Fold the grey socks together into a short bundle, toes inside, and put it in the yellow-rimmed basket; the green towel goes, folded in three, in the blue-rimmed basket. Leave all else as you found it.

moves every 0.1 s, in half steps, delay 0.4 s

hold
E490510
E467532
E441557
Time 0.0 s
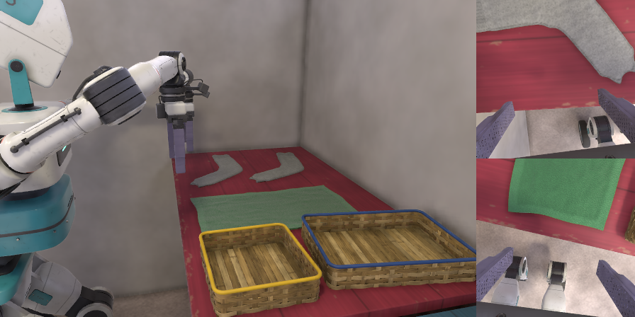C517 R456574478500600500530500404128e445518404 L448590584500600500530500405128e374533592

E428570
E438560
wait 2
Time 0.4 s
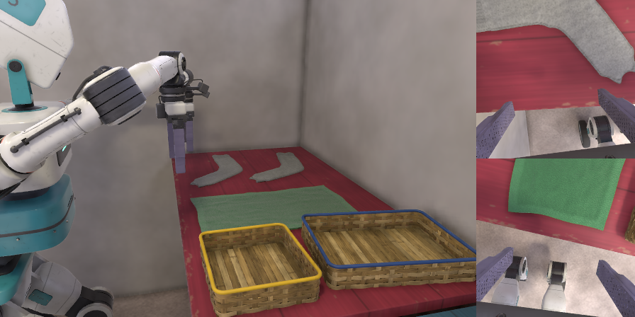C517 R456574478500600500530500404128e445518404 L448590584500600500530500405128e374533592

hold
hold
hold
hold
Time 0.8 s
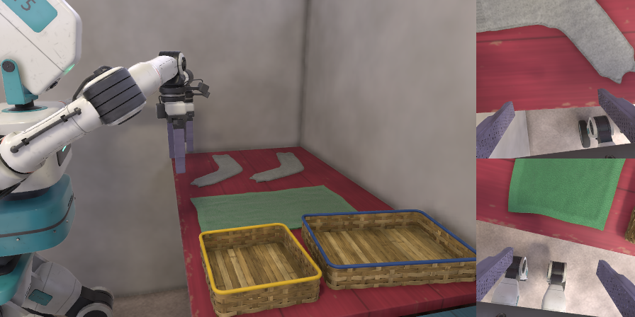C517 R456574478500600500530500404128e445518404 L448590584500600500530500405128e374533592

hold
L491494494500494498500
L482488486500488498500
L472478478503482496500
L463474470503476496500
L458468465503470496500
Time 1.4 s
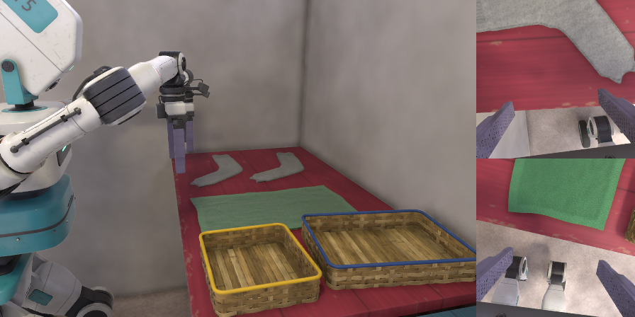C517 R456574478500600500530500404128e445518404 L447589583501600500532500405128e373533592

L456468465503470496500
L458468465503472495500
L460472467501474496500
L468478475500478498500e480486500
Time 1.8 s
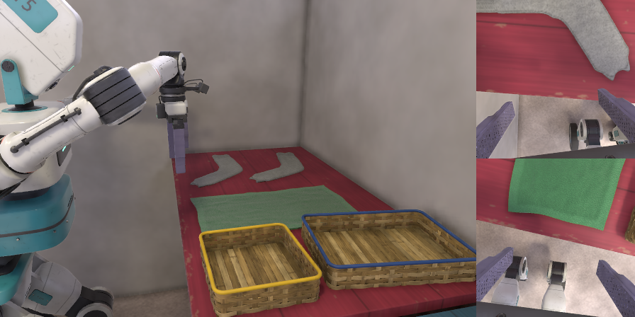C517 R456574478500600500530500404128e445518404 L440585578503600502545501411128e368532594

L479486484500486498500
L489492492500492500500
hold
hold
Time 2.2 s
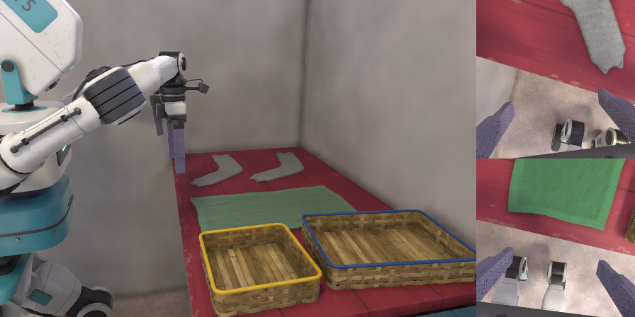C517 R456574478500600500530500404128e445518404 L431577570507600506565500424128e360529596

hold
B501500499
B509500491
B522500476
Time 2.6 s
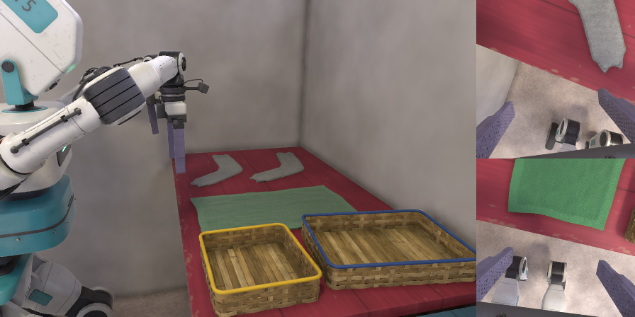C517 R456574478500600500530500404128e445518404 L429576569506600506567500426128e359528596

B537499461
L506502499 B548498449
R503502496 B554497443
L502502498500502500500 B553497444
L500500498 B547498450
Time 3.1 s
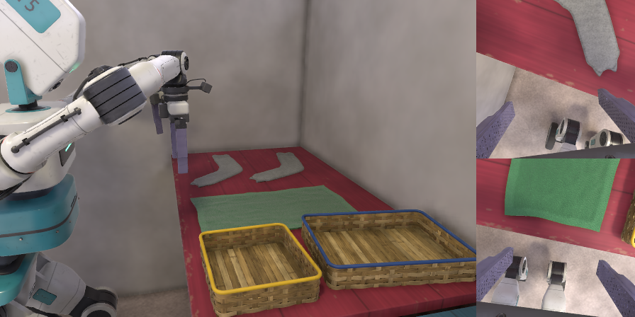C517 R463573474501600500525500403128e449518400 L440576567507600506563500423128e377528597

B536498461
R498498502 L496498500 B522499476
B508500494
R496498504 L494498504 B502500510
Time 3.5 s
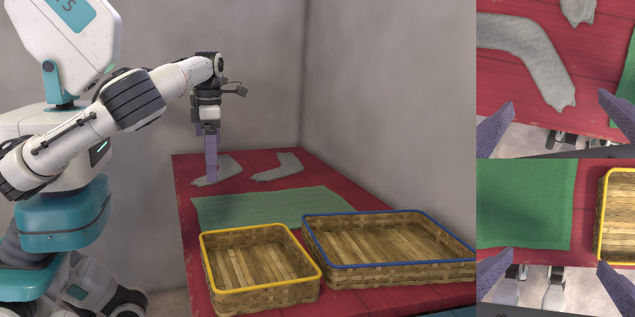C517 R486574459500600500508500400128e459518388 L480577554507600504549500413128e422528595

B505500524
L500500502500498500500 B512500536
L502502502 B517501548
R500500502 B521501558
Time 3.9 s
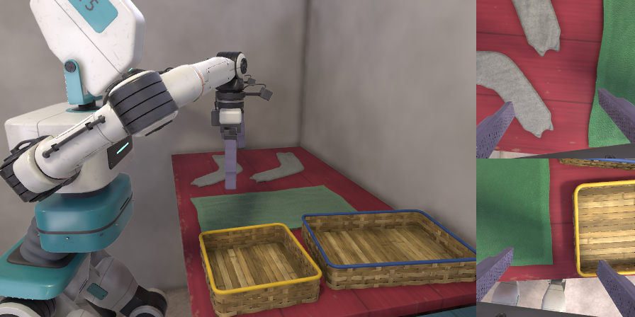C517 R494574453500600500502500400128e463518386 L493577549508600504544500410128e432528594

B523501565
B524501569
R502500500 B525502571
L498500502 B524502571
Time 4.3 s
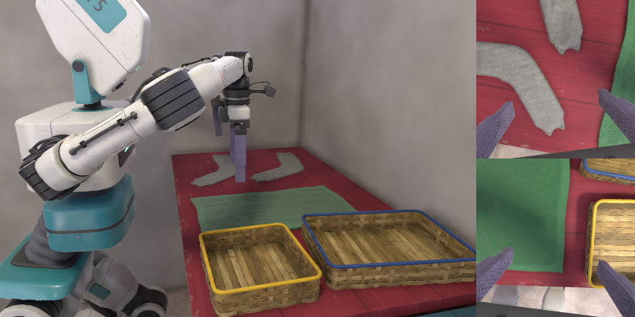C517 R500574468500600500515500401128e481518399 L487576562507600505555500417128e420528600

B523502568
R498500499 B521501561
B518501552
L503500499 B513501541
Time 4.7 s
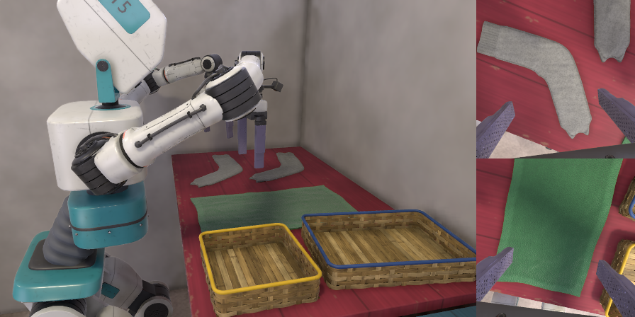C517 R509574495500600500536500407128e505518424 L476576584506600507572500431128e401528606

B509500529
B505500515
R502500496 L502500496
hold
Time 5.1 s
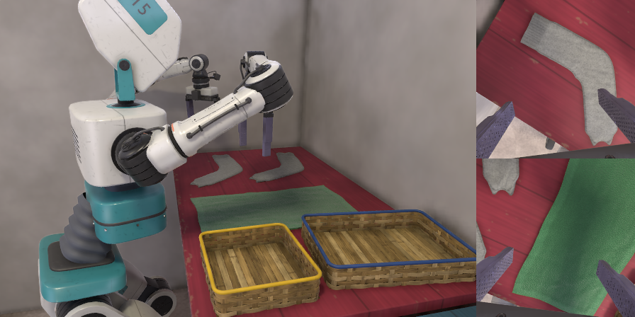C517 R511574518500600500552500415128e519518446 L462577600505600507583500445128e386528608

hold
hold
hold
R505512516501498498460 L516506508500498500460
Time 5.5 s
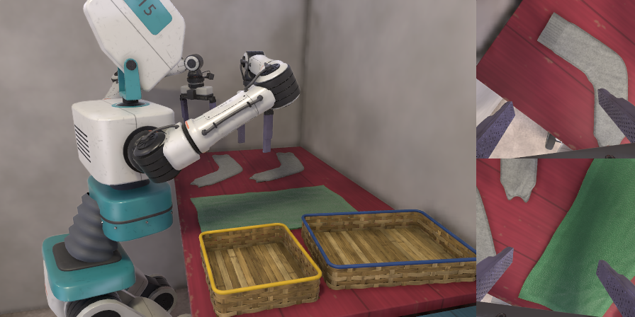C517 R511574523500600500556500417128e521518449 L459577603504600508586500448128e384528608

R510524537503498495460 L535514519501494498460
R516540560505496494460 L558524531503490499460
R518550577506494492500 L574526539503488499500
R522556586507494490460 L583530544504488497500
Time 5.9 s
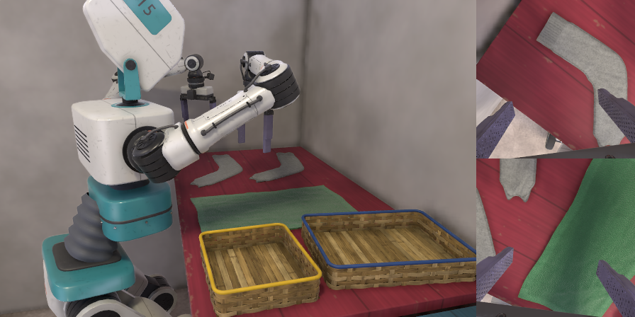C517 R512575524501600501556500417128e521518450 L461577603504600508586500449128e386528608

R521558588508494489460 L586532547506486497460e573500486
R522562586510494489471 L584532547506486497460e573500482
R521566584510494489500 L580528542505486496474
R518572573506496492500 L571526537506484497500
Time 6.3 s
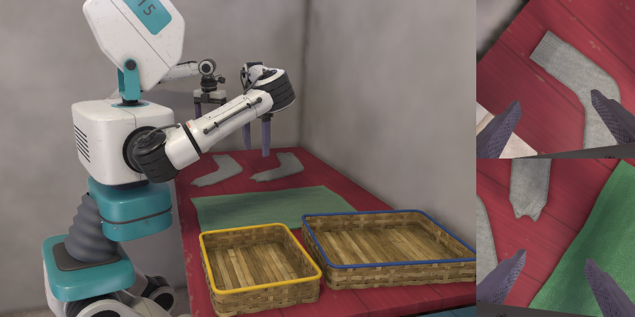C517 R516585540506600504559500419071e519523462 L476583611504599509590501456088e399529607

R513574561505498496500 L561522534506484497500
R510564541 L544514523506488497500
R507546526 L527508514506492497500
R502524513 L512502507
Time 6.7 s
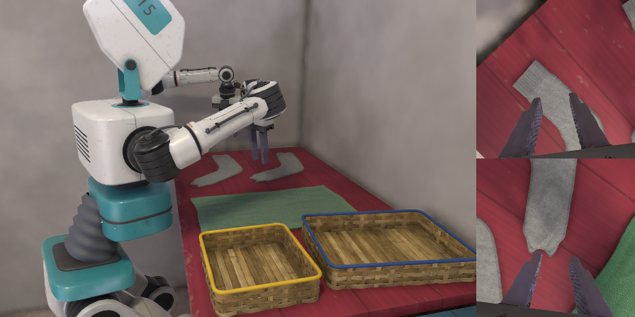C517 R520600557512599509562500422042e516532476 L493589621504599513594501467042e416530603

hold
L500500500
hold
R500502500
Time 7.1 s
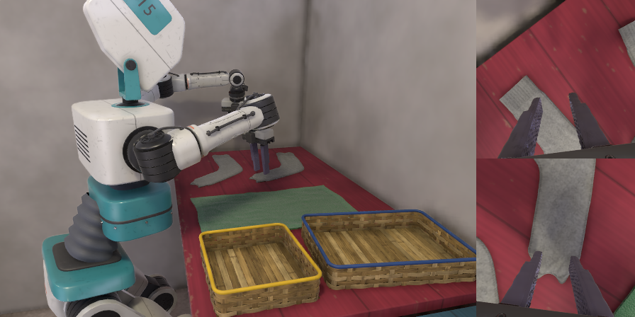C517 R521611564513599510562500422042e514539482 L500592624504598517596500474042e423532600

R500516500500498500500
R498528499
R497528501500498500500
R499522502
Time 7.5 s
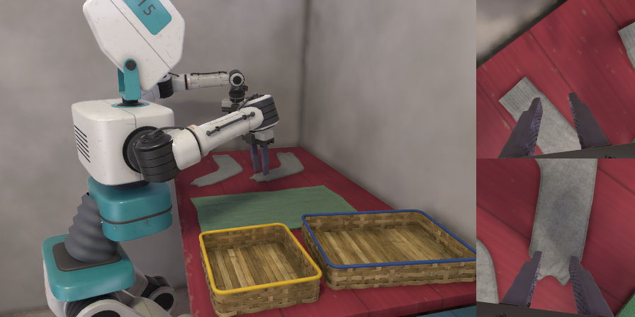C517 R521611564513599511562500422042e514539482 L500592624504598517596500474042e423532600

R500514500
hold
R500508500
R500506500500500500490
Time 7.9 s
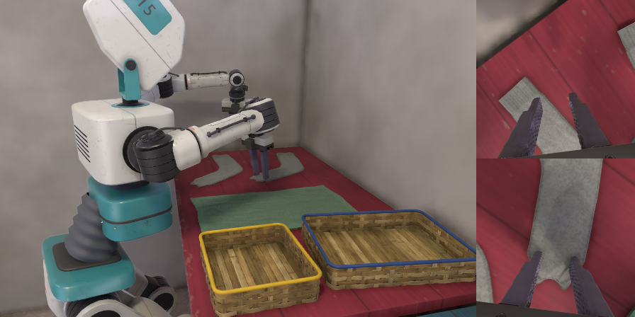C517 R521616564513599511564500423042e514541482 L500592624505598517596500474042e423532600

R498506499500500500490
R497506496500500500490
hold
R497506496499500502490
R496506495499500502490
R496506495498500499490
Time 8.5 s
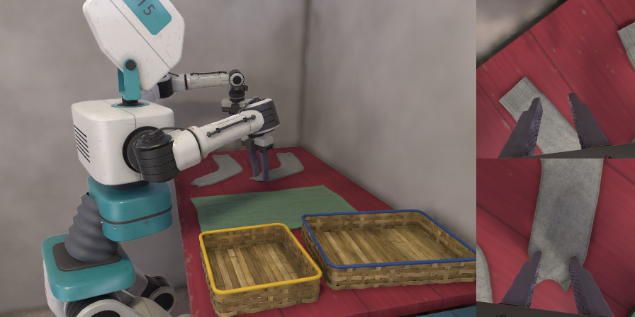C517 R521616564514598511564500423032e515541482 L500592624505598517596500474042e423532600

R496506495
R496508495499500502490
R497508496499500502490
R498508499500500500493
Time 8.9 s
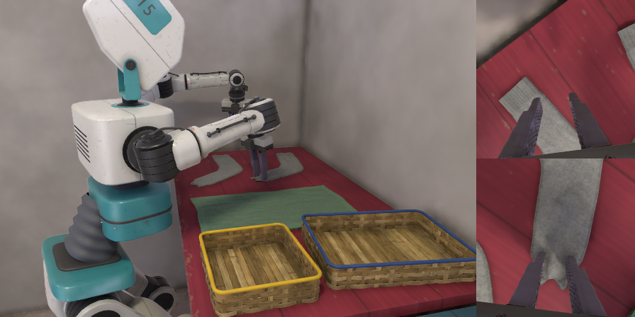C517 R520616563514598511563500423023e515541481 L500592624505598517596500474042e423532600

R498508499500500500494
hold
hold
hold
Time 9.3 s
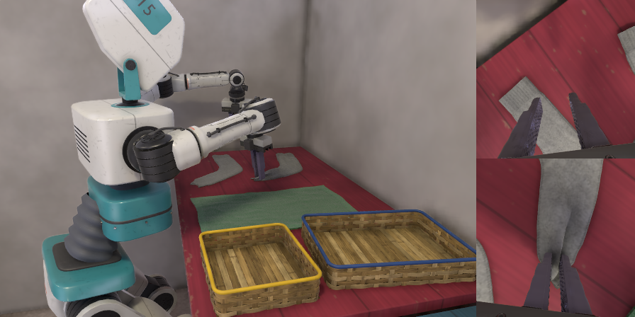C517 R520616563514598511564500423004e515541481 L500592624505598517596500474042e423532600

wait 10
R489500490 L509502496
R477494479 L516506491500498500500
R465484468 L524508481
R453474460 L532510474503498499500
R446472453497500501500 L538516470
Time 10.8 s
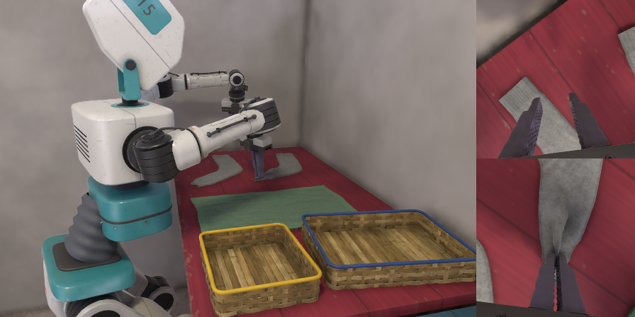C517 R519616562513598511564500423005e516540480 L500592624505598517596500474042e424532600

R443478450496500503500 L541520470503496499500e538504475
R439484448495500504500 L544526469503494499500e543506471
R438488447494500506500 L545528465501494498500
R438492447494500508500 L545530465501494498500
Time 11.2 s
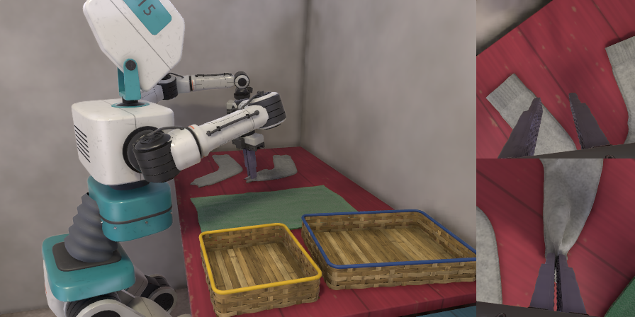C517 R509611554514598511564500423005e518534474 L507594619504598518597500475042e430533596

R439494448494500506500 L545532467502494501500
R441494449494500506500 L543532466502496501500
R444496452494500506500e499486488 L542530468501496498500
R454496462495500504500e497486492 L533522477501496498500
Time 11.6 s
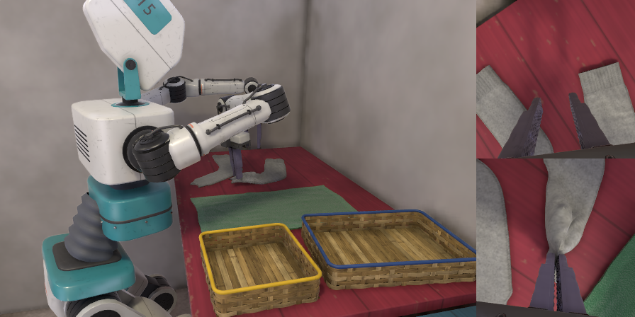C517 R495608542510599508564500423005e520530469 L517600611504598519598500480042e440536589

R470498475498500504500e500496496 L522514484
R486500488498500504500e501498498 L511508492501498498500
hold
R500500500
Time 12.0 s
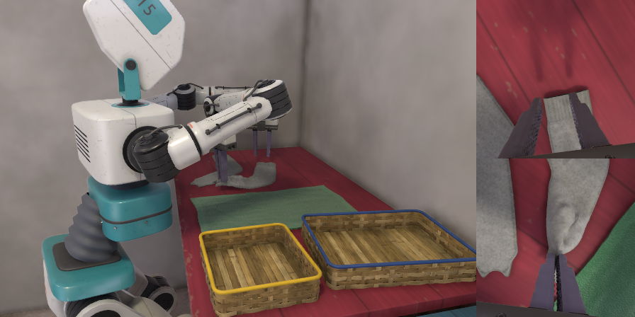C517 R483607532507600505564500423005e519527466 L526607604503598520599500483042e450542579

hold
hold
L496520495
L489540490500498500500
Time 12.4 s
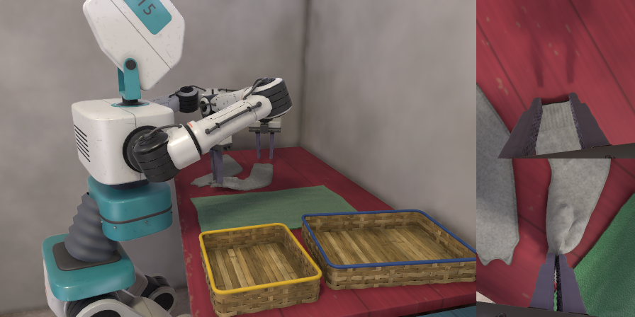C517 R481607530505600505564500423005e520527466 L527608603503598521599500484042e451543578

L491542491
L496530495500500500460
L497516501500500500460
L498504504500500500490
L496504503499500502490
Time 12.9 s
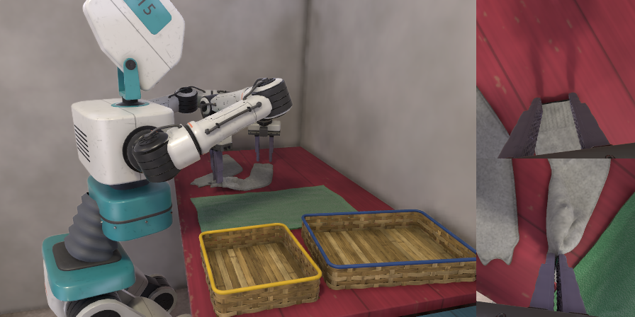C517 R481607530505600504564500423005e520527466 L526612602503598521599500485042e449544581

L496504503499500502495
L496504503500500500500
L496504503500500500491
L496504503500500500495
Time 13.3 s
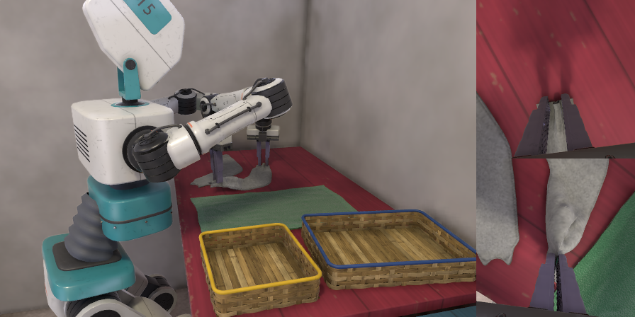C517 R481607530505600504564500423005e520527466 L525616602503598521599500485003e449545582

L496504503
hold
hold
hold
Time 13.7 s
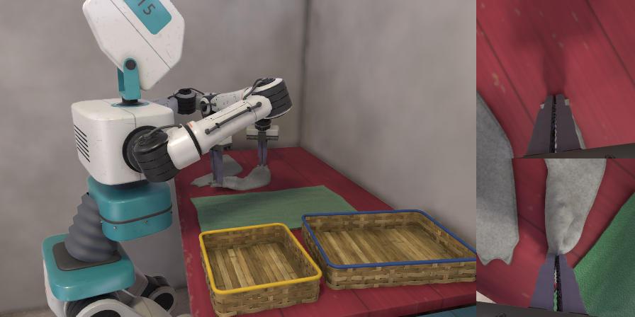C517 R481607530505600504564500423005e520527466 L525616602503598521599500485004e448545583

L499504502
hold
hold
R499492506500498500500 L492488511500496500500
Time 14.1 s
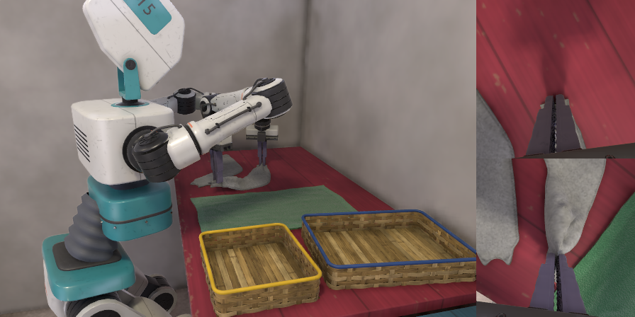C517 R481607530505600504564500423005e520527466 L524616603503598521599500485003e447545583

R497484514500496500500 L483472523500492500500
R495476522500494500500 L475450534500488500500e485468510
R492472528500494500500 L466436543499484502500
R489472533500492500500 L452438552499480502500
R488476536500490500500 L443450556500476500500
R487484538501490498500 L434466560500474500500
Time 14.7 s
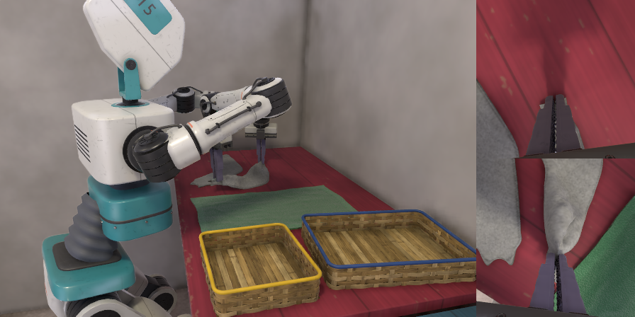C517 R481605532505600504565500424005e518526468 L522612606503598521599500489003e445541585

R485492537504490497500 L426480558500476500500
R483500536504490497500 L422494558500476500500e439486543
R480506534504490497500 L421504556499474502500e440490536
R477514531503490499500 L427516548499478502500e445498532
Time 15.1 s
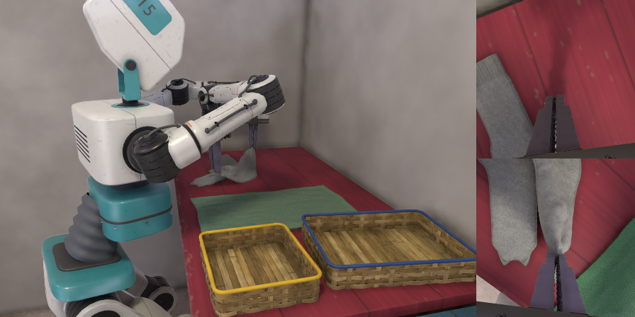C517 R479599540505600505570500429005e514525474 L511599618499598521600500506003e436535592

R475524525501492498500 L434524540502482501500
R470534518 L445534527
R467540515 L453540520
R470540509502500501500 L464540513
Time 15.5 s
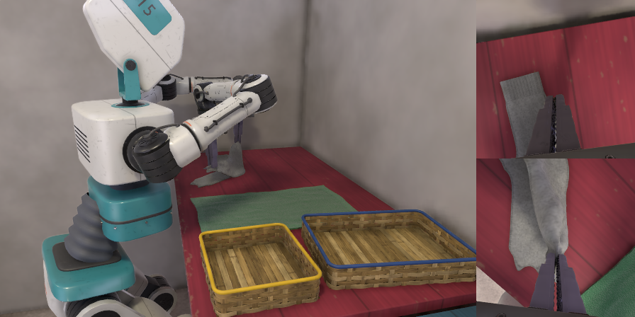C517 R475599548506600507575500434005e510526480 L494598631495598520597500525003e422534601

R477534506 L474534507
R486520501 L486520501
hold
R500500500
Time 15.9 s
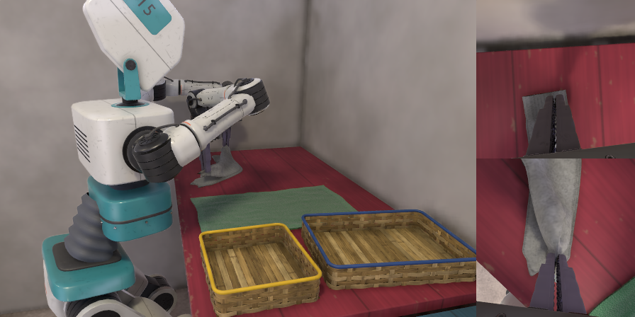C517 R468607552507599507577499436005e506530487 L482606637494598520595500530003e412537606

hold
hold
R500504500 L500506500
R500510500 L502512501
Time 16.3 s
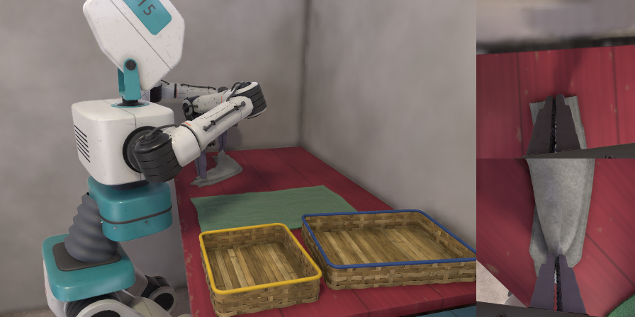C517 R465611552507599508577500436005e506531488 L479610637494598520595500530003e410538607

R500518500 L501518503
R499520502 L500520500
R499516502 L500518500
R500512500500500500540 L499514502500500500540
R497508496500500500540 L497508505498498499540
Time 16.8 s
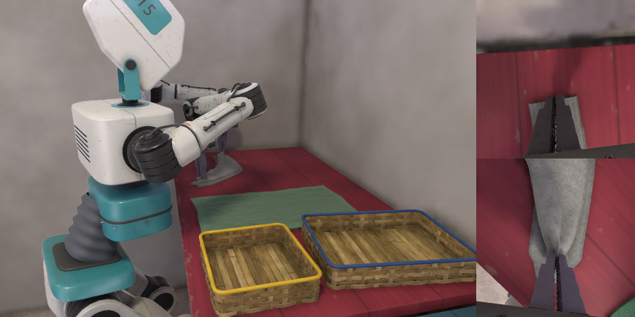C517 R466613552507599508577500436005e506532488 L479612637494598520595500530003e411539607

R497502494500500500540 L498504508498498499540
R498500495500500500540 L499502506500500500540
R498502499500500500529 L499502502502500501540
L500502500500500500522
